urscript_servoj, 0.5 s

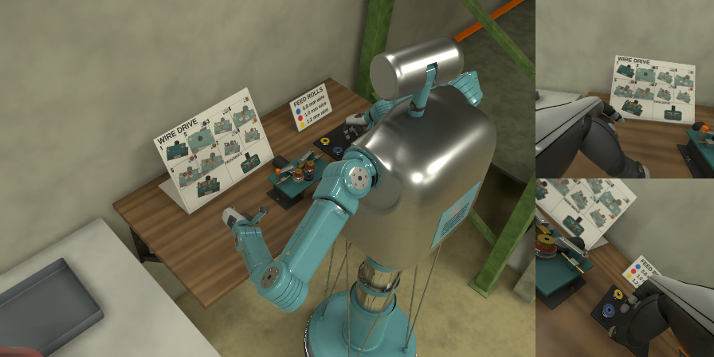R joints 33 60 -68 127 14 -68 74, 373 -238 123, 0 0 -100, 100 -1 0, 17, tips 15 25 125, 15 69 125, 6 44 74. L joints -41 65 4 119 37 -8 76, 349 315 157, 26 -70 -67, -94 -35 0, 54, tips 15 0 125, 15 -94 125, 6 -43 74. Torso joints 469. Base. Camera -483 970 1461, 50 -46 -73, -67 -74 0
servoj([0.5712, 1.0470, -1.1878, 2.2163, 0.2403, -1.1947, 1.2932]) # right
rq_move(211) # right
set_thumb([0.015, 0.025, 0.125]) # right
set_index([0.015, 0.069, 0.125]) # right
set_middle([0.006, 0.044, 0.074]) # right
servoj([-0.7178, 1.1342, 0.0679, 2.0705, 0.6526, -0.1480, 1.3271]) # left
rq_move(112) # left
set_thumb([0.015, 0.000, 0.125]) # left
set_index([0.015, -0.094, 0.125]) # left
set_middle([0.006, -0.043, 0.074]) # left
set_torso([0.469])
set_base([0.000, 0.000, 0.0000])

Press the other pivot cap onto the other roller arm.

servoj([0.4173, 1.3829, -1.1774, 2.1265, 0.1859, -0.7524, 1.3677]) # right
rq_move(212) # right
set_index([0.015, 0.069, 0.126]) # right
servoj([-0.7173, 1.1335, 0.0682, 2.0709, 0.6522, -0.1497, 1.3271]) # left
rq_move(110) # left
set_base([0.000, 0.000, 0.0003])
